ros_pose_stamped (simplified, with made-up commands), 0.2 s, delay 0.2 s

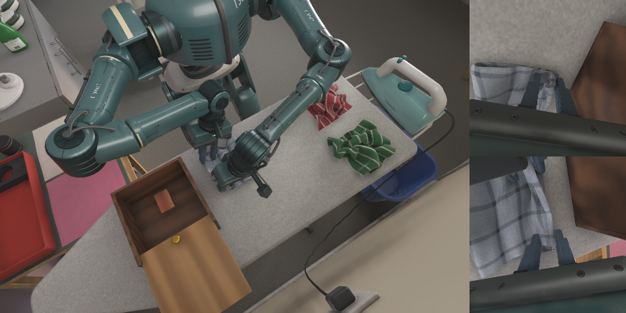R 319 -184 149, 15 -33 -93, -2 -94 33, 24. L 419 -181 147, -16 -32 -94, -2 -95 32, 24. Base. Camera 660 -255 813, -40 19 -90, 52 85 -6
right_pose: {position: {x: 0.3190, y: -0.1842, z: 0.1492}, orientation: {x: 0.983, y: 0.002, z: 0.078, w: 0.168}}
right_gripper: {position: 0.0237}
left_pose: {position: {x: 0.4189, y: -0.1812, z: 0.1470}, orientation: {x: 0.983, y: -0.021, z: -0.075, w: 0.164}}
left_gripper: {position: 0.0241}
base: {forward: 0.0000, left: 0.0000, turn_left: 0.000}

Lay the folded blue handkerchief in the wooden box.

right_pose: {position: {x: 0.3200, y: -0.1835, z: 0.1712}, orientation: {x: 0.983, y: -0.002, z: 0.078, w: 0.169}}
right_gripper: {position: 0.0267}
left_pose: {position: {x: 0.4104, y: -0.1381, z: 0.1875}, orientation: {x: 0.987, y: 0.069, z: -0.074, w: 0.129}}
left_gripper: {position: 0.0271}
base: {forward: -0.0001, left: 0.0000, turn_left: 0.000}
